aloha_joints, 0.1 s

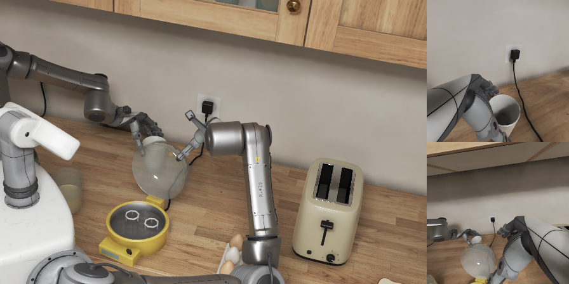R joints 68 20 -21 101 -112 83 -124, 523 136 1255, -28 61 -74, 88 48 7, 104, tips 9 -10 133, 25 112 135, 7 113 135, -11 113 131. L joints 51 103 -72 102 -114 20 -90, 592 504 1007, 38 -43 -82, -76 -65 -1, 98, tips 9 6 134, 25 -108 136, 7 -109 136, -11 -108 131. Torso joints 751. Camera -180 -1034 2172, 46 70 -55, 86 -50 8
[0.889, 1.790, -1.259, 1.786, -1.982, 0.348, -1.562, 0.94, 0.009, 0.006, 0.134, 0.025, -0.108, 0.136, 0.007, -0.109, 0.136, -0.011, -0.108, 0.131, 1.195, 0.354, -0.369, 1.761, -1.956, 1.457, -2.157, 1.00, 0.009, -0.010, 0.133, 0.025, 0.112, 0.135, 0.007, 0.113, 0.135, -0.011, 0.113, 0.131, 0.751]

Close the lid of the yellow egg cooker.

[0.904, 1.851, -1.282, 1.786, -1.809, 0.317, -1.727, 1.00, 0.009, 0.010, 0.133, 0.025, -0.112, 0.135, 0.007, -0.112, 0.135, -0.011, -0.114, 0.131, 1.249, 0.269, -0.444, 1.656, -2.012, 1.439, -2.184, 1.00, 0.009, -0.010, 0.133, 0.025, 0.112, 0.135, 0.007, 0.113, 0.135, -0.011, 0.113, 0.131, 0.751]
